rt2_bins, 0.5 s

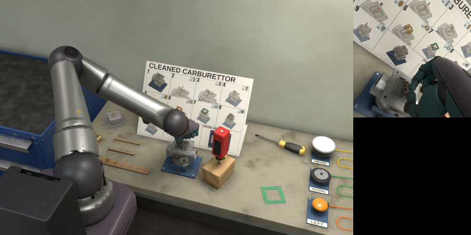R 509 -116 125, 5 -2 -100, 100 -1 5, 0, tips 17 36 106, 20 52 108, 7 44 68, -10 41 61, -22 40 55. Base. Camera -445 -399 1097, 72 23 -65, 30 -95 0

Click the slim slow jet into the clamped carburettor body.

0 128 128 125 123 127 127 254 128 128 128 128 128 128 128 128 128 128 128 128 128 128 128 128 128 128
